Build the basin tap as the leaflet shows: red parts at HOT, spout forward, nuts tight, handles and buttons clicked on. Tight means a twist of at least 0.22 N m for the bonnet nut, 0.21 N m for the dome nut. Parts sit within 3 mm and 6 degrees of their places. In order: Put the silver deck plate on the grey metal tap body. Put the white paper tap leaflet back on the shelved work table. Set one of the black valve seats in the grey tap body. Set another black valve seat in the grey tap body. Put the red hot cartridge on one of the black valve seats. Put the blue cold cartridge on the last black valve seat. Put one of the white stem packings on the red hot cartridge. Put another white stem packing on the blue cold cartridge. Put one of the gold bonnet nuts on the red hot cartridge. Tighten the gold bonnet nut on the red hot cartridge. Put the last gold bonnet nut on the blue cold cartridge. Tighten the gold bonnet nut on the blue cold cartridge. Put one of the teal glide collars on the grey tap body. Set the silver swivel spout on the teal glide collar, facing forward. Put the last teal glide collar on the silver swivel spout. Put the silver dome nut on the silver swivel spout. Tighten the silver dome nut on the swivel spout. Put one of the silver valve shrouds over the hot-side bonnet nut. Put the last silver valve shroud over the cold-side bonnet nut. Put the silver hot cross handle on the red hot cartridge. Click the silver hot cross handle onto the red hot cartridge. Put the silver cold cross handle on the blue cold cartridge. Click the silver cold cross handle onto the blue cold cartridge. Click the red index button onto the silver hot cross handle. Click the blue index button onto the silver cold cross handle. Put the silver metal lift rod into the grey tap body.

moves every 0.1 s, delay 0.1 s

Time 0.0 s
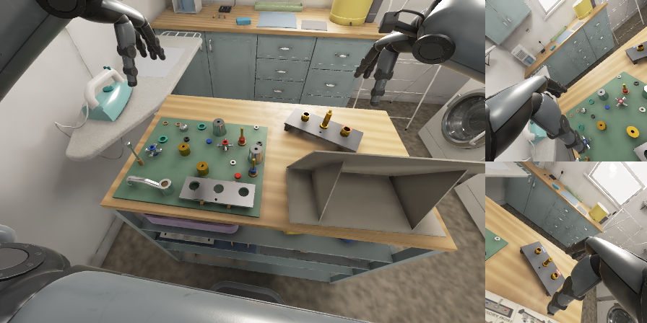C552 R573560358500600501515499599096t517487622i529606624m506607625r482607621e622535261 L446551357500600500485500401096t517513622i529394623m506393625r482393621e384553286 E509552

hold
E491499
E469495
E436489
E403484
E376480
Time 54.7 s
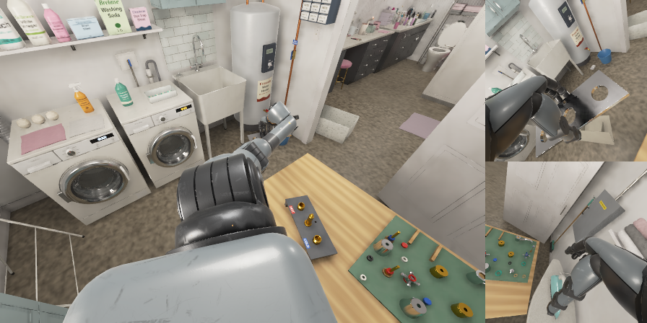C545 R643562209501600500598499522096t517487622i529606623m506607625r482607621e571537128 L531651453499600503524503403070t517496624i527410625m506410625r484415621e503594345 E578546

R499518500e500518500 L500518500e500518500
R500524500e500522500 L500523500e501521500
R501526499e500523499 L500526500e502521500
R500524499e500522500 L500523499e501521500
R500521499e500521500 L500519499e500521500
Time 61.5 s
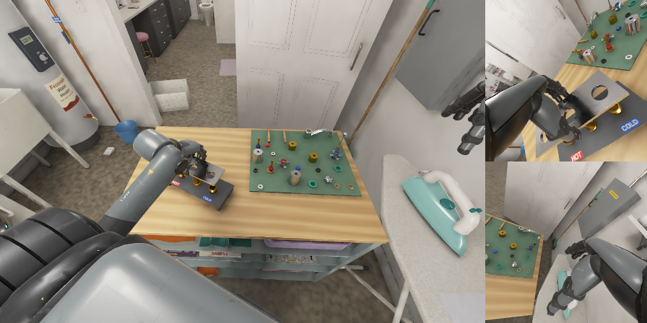C549 R608560328500600501545499589096t517487622i529606623m506607625r482607621e625536221 L455633361492599508454503411070t518496624i527410625m506410625r484416621e409609260 E527550

L500501500
hold
L500500500500501500500
hold
L500499500
hold
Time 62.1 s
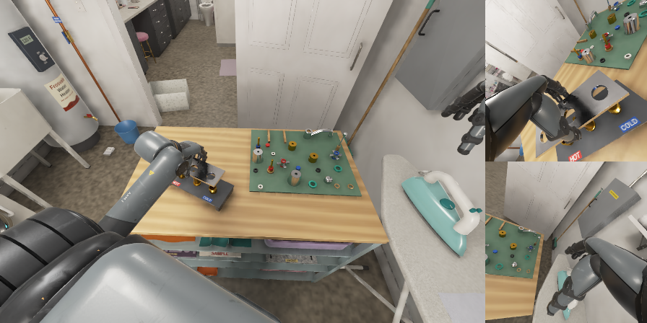C549 R608560328500600501545499589096t517487622i529606623m506607625r482607621e625536221 L455634361493599507454503411070t518496624i527410625m506410625r484416621e409609260 E527550

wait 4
L500502498
L499506497t500482500i500510500
L499513497501500499500i500510500
L500519498i500510500
L500522499500500500500i500510500
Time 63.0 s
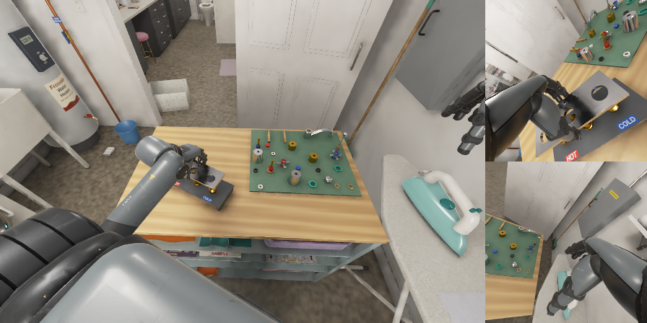C549 R608560328500600501545499589096t517487622i529606623m506607625r482607621e625536221 L454638360494599508454504411070t517496624i527410625m506410625r484415621e410609258 E527550

L500520500i500510500
L500517500i500510500
L500511500i500510500
L500505499i500510501
L500501499i500510501
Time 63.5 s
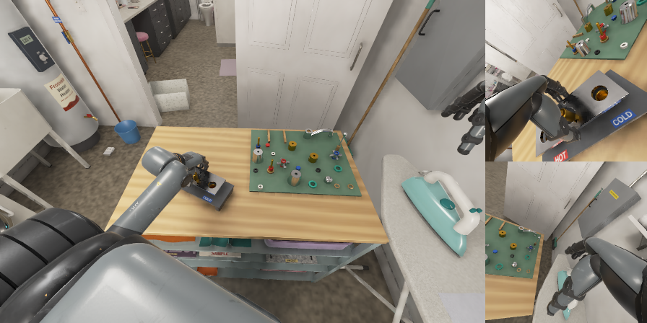C549 R608560328500600501545499589096t517487622i529606623m506607625r482607621e625536221 L454647360493599508454504411070t517496624i527410625m506410625r484415621e411610255 E527550

Li500510500
Li500511500
L500500500t502482500i500511500
L500503500500499499500i500510500
L499506500
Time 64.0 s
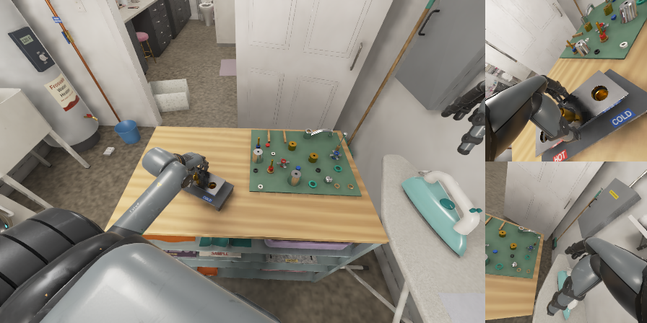C549 R608560328500600501545499589096t517487622i529606623m506607625r482607621e625536221 L454647360493599508454504411070t517496624i527410625m506410625r484415621e412610255 E527550

L499507500
L500507500
hold
hold
hold
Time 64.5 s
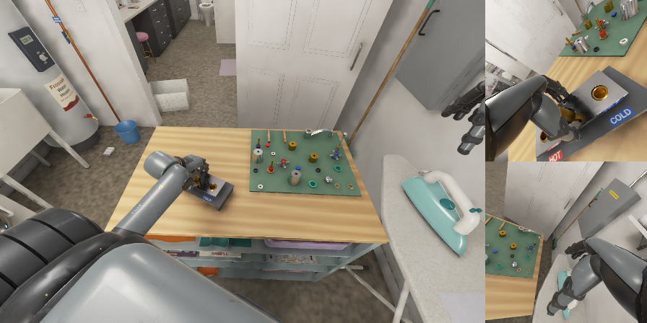C549 R608560328500600501545499589096t517487622i529606623m506607625r482607621e625536221 L454650360494600508455504411070t517496624i527410625m506410625r484415621e412611254 E527550

L500500499
hold
L500500499500500501500
hold
L500500500
L500501500
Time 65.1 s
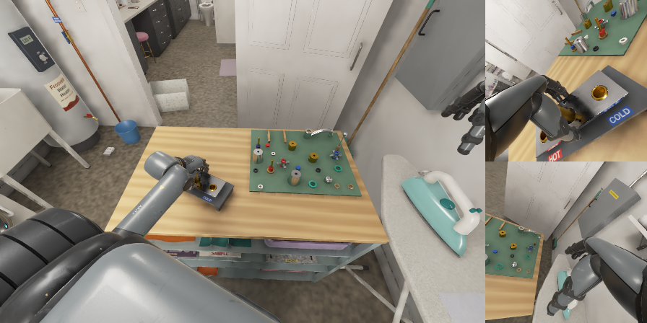C549 R608560328500600501545499589096t517487622i529606623m506607625r482607621e625536221 L454650360493599508455504411070t517496624i527410625m506410625r484415621e412611254 E527550

L500503499
L500505499
L500506500
L500505500i500511500r500499500
hold
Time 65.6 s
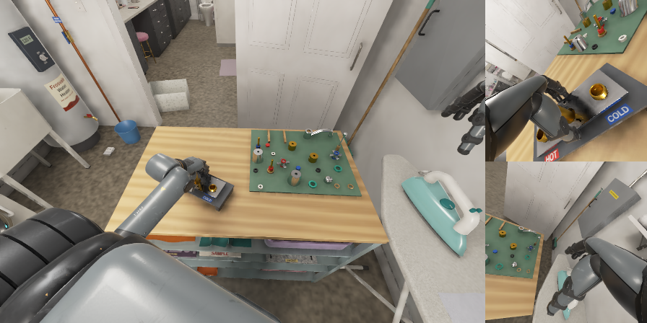C549 R608560328500600501545499589096t517487622i529606623m506607625r482607621e625536221 L454653360493599508455504411070t517496624i528410625m506410625r484416621e413611254 E527550

L500501499
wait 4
Lt501491500i500505500m500503500
Lt499500500i500501500m500501500
Lt500501500i500499500m500499500r500499500
Lt500501500i500498500m500498500r500498500
Lt500501500i500498500m500497500r500497500
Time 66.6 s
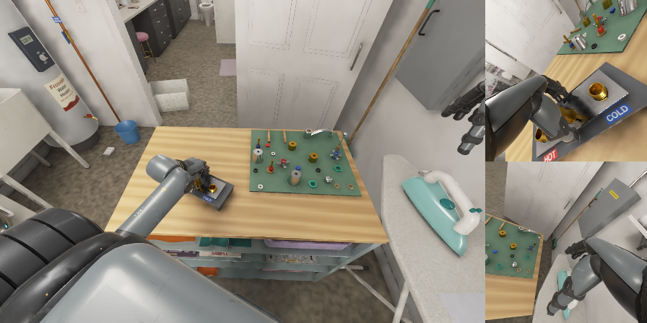C549 R608560328500600501545499589096t517487622i529606623m506607625r482607621e625536221 L454654360493599508455504411072t517498624i528409625m506409625r484415621e413611254 E527550

Lt500502500i500497500m500497500r500496500
Lt500509500i501492500m500491500r499488500
Lt500512499i501489500m500488500r499485500
hold
Li500495499r499492500
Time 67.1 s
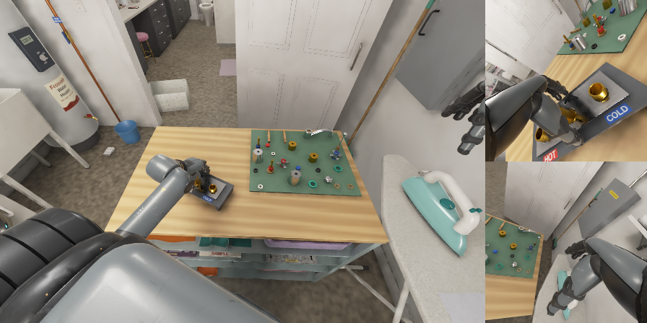C549 R608560328500600501545499589096t517487622i529606623m506607625r482607621e625536221 L454653360493599508455504411090t517506624i528400625m506400625r483403621e413611254 E527550

hold
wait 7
L500499500
L500497500
L500491500
L500484500
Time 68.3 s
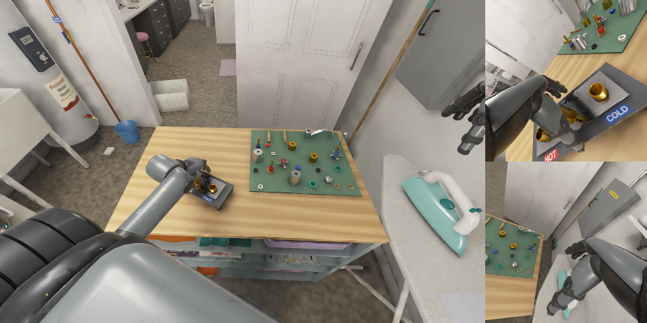C549 R608560328500600501545499589096t517487622i529606623m506607625r482607621e625536221 L454653360493599508455504411096t517511623i529395624m506395625r482395621e413611254 E527550

L500481500
L499484500
L500490500
L500496500
hold
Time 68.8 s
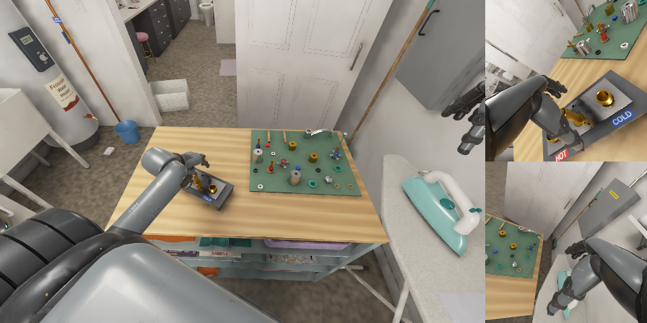C549 R608560328500600501545499589096t517487622i529606623m506607625r482607621e625536221 L454645360493599508455504411096t517511623i529395624m506395625r482395621e411610255 E527550

hold
L500494500
L500486500
L500474500
L500463500
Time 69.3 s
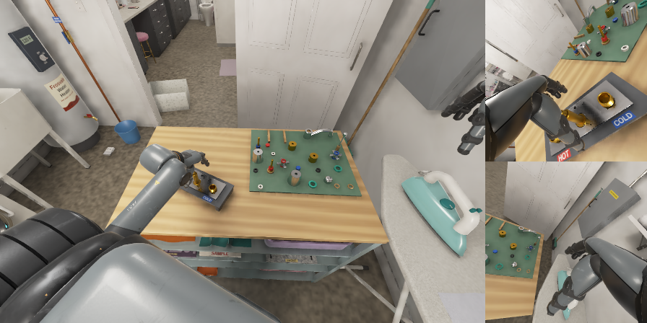C549 R608560328500600501545499589096t517487622i529606623m506607625r482607621e625536221 L454642360493599508455504411096t517511623i529395624m506395625r482395621e411610255 E527550

L501457499
L504454498
L511454494499500500500
L517457491499500499500
L517470491498500499500
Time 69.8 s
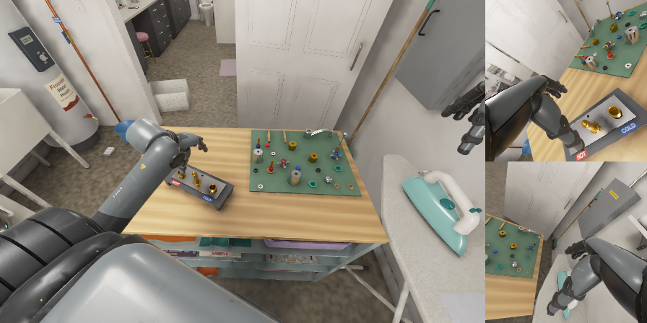C549 R608560328500600501545499589096t517487622i529606623m506607625r482607621e625536221 L457620359493599508455504411096t517511622i529395624m506395625r482395621e408608263 E527550

L513483494e515509511
L511489496e555533505
L513490494499501499500e586541502
L515491493e588530504
L515491493499501500500e574515505
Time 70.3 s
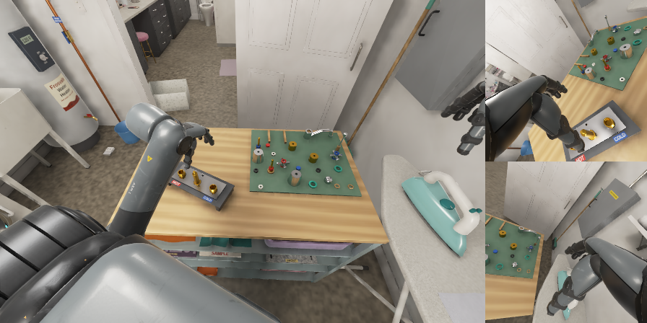C549 R609560328500600501545499589096t517487622i529606623m506607625r482607621e625536221 L464609355495600506455504411096t517511622i529395624m506395625r482395621e429618269 E527550

L514490493499501500500e565506506
L519483490498501499500e581496508
L520482489e573491508
L514490493e538493504
R501500500
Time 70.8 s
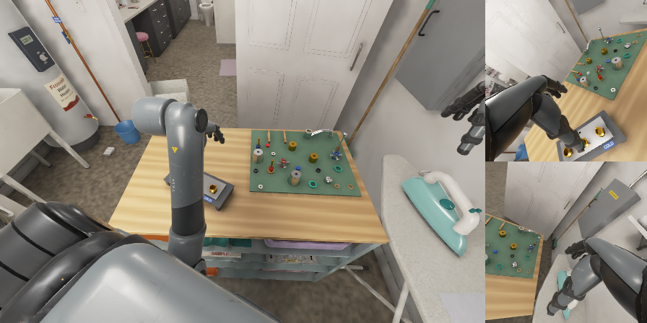C549 R608560328500600501545499589096t517487622i529606623m506607625r482607621e625536221 L472603350498600504455503411096t517511622i529395624m506395625r482395621e469620272 E527550

L500500500499500500500
hold
hold
E492501
E469503
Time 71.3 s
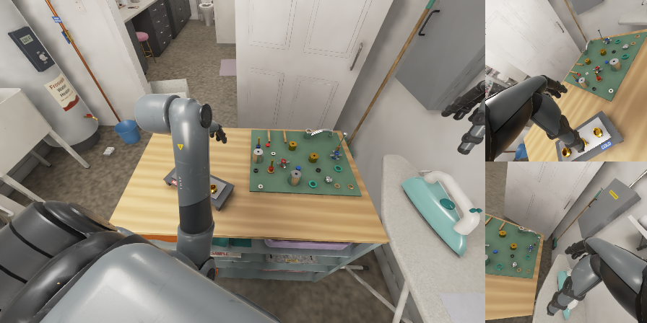C549 R609560328500600501545499589096t517487622i529606623m506607625r482607621e625536221 L473602350497600503455501411096t517511622i529395624m506395625r482395621e472620273 E527550

E436507
E404511
E381513
E373514
E383513
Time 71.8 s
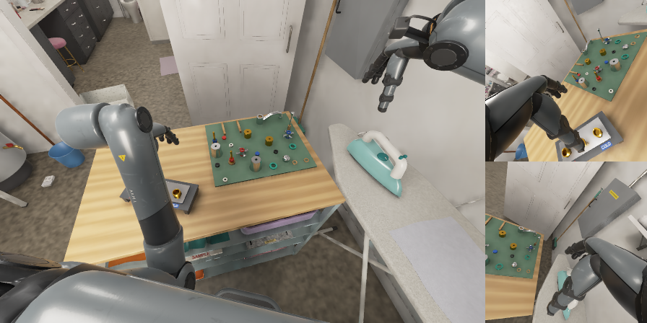C552 R569559360500600501512499599096t517487622i529606623m506607625r482607621e621536266 L434601334496600502488501401096t517511622i529395624m506395625r482395621e459619261 E507552

E408510
E443506
hold
hold
hold
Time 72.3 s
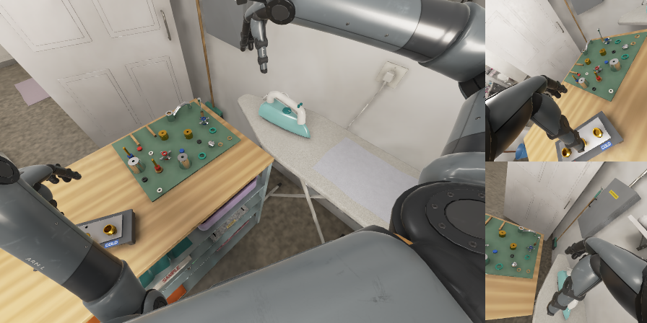C554 R505559378500600501466499594096t517487622i529606623m506607625r482607621e594535317 L396600295496600500534501406096t517511622i529395624m506395625r482395621e451618241 E481555

hold
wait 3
B500500502
B500500506
B500500513
B500500519
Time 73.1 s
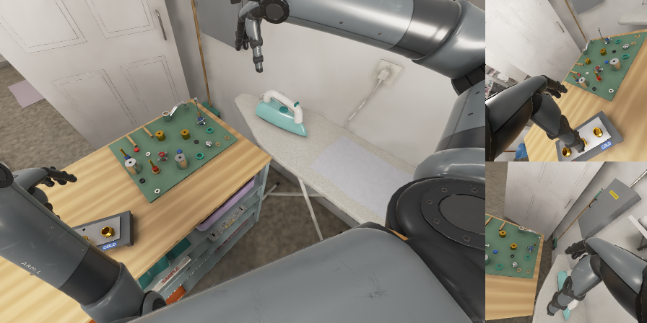C555 R503559379500600501465499594096t517487622i529606623m506607625r482607621e593535318 L396600294496600500535501406096t517511622i529395624m506395625r482395621e451618240 E480555

B500500523
L499500499 B500500527
R499500500 L499500499 B500500532
B500500537
B500500541
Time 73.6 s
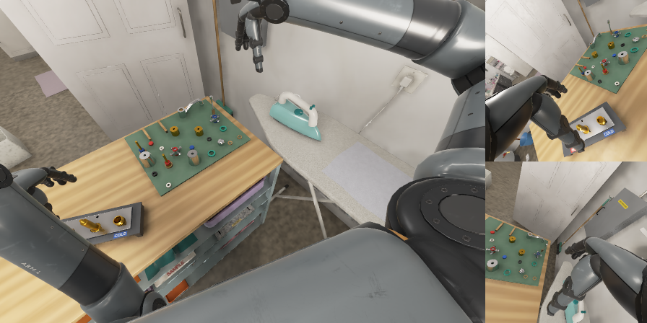C555 R503559379500600501465499594096t517487622i529606623m506607625r482607621e592535319 L396600294496600500535501406096t517511622i529395624m506395625r482395621e450618239 E480555

R499500499 B500500545
L499500499 B500500550
B500500554
R499499500 B500500558
B500500560
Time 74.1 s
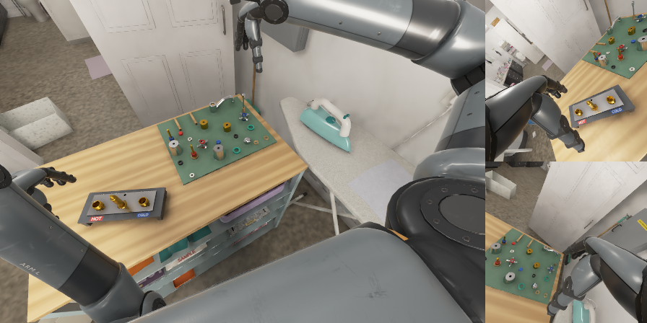C555 R503559378500600501465499594096t517487622i529606623m506607625r482607621e593535318 L395600294496600500535501406096t517511622i529395624m506395625r482395621e450618240 E480555

B500500565
B500500568
L500500499 B500500572
R499500499 B500500574
B500500576
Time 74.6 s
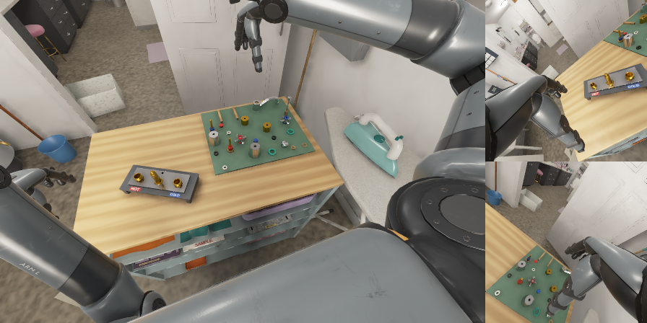C555 R503559379500600500465499594096t517487622i529606623m506607625r482607621e593535318 L395600294496600500535501406096t517511622i529395624m506395625r482395621e450618240 E480555

B500500579
B500500582
B500500584
B500500585
B500500587
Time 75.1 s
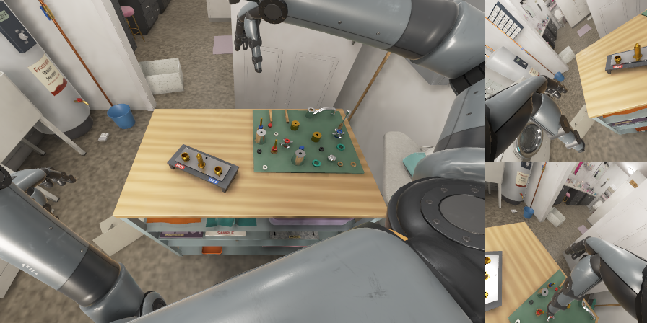C555 R503559378500600500465499594096t517487622i529606623m506607625r482607621e592535318 L395600293496600500535501406096t517511622i529395624m506395625r482395621e451618240 E480555

B500500587
B500500587
B500500588
B500500589
B500500588
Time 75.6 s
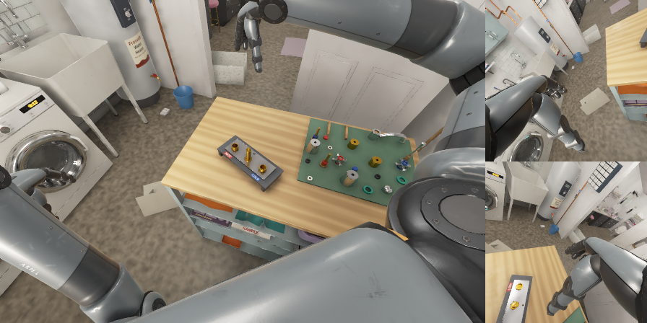C555 R503559378500600500465499594096t517487622i529606623m506607625r482607621e593535318 L395600293496600500535501406096t517511622i529395624m506395625r482395621e451618240 E480555

B500500587
B500500586
B500500586
B500500584
B500500582
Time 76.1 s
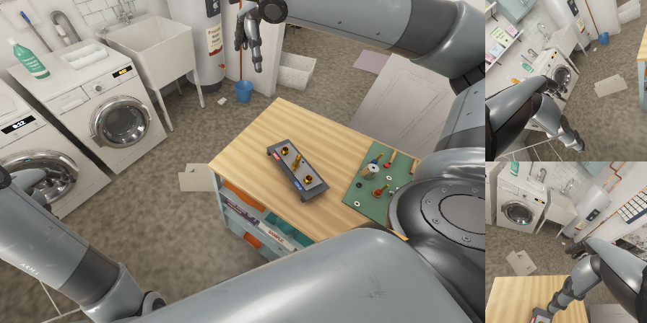C555 R503559378500600500465499594096t517487622i529606623m506607625r482607621e590535321 L395600293496600500535501406096t517511622i529395624m506395625r482395621e450618238 E480555

B500500580
B500500578
B500500576
B500500573
B500500570
